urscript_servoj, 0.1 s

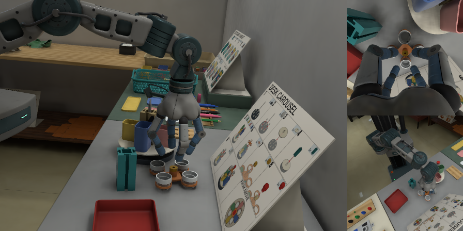R joints 53 -79 58 53 0 69 -3, 630 99 94, 0 0 -100, 87 49 1, 52, tips 0 -36 157, 36 0 157, 0 35 158, -35 0 158. Torso joints 579. Camera 808 -699 470, -22 92 -33, 96 26 8
servoj([0.9199, -1.3757, 1.0065, 0.9190, -0.0067, 1.2108, -0.0482])
rq_move(173)
set_thumb([0.000, -0.036, 0.157])
set_index([0.036, 0.000, 0.157])
set_middle([0.000, 0.035, 0.158])
set_ring([-0.035, 0.000, 0.158])
set_torso([0.579])

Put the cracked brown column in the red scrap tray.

servoj([0.8889, -1.3484, 0.9173, 0.8937, -0.0069, 1.3256, 0.0431])
rq_move(158)
set_thumb([0.000, -0.040, 0.157])
set_index([0.040, 0.000, 0.157])
set_middle([0.000, 0.040, 0.158])
set_ring([-0.040, 0.000, 0.157])
set_torso([0.581])
